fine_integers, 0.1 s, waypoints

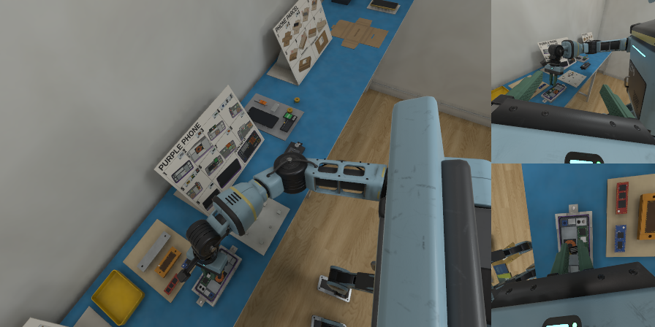R 547 65 928, 0 35 -94, 100 -9 -3, 17. L 341 329 1188, 29 -94 -16, -95 -26 -15, 110. Base. Camera 337 77 1760, 24 -44 -87, -95 -31 -10
54742,6491,92848,-21142,-19247,-3457,1699,34052,32882,118813,14926,-12990,14283,11000,0,0,0

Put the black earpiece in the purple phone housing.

55377,12093,90541,-21939,-18492,-3638,1485,33957,32896,118892,14942,-12976,14279,11000,9,27,3
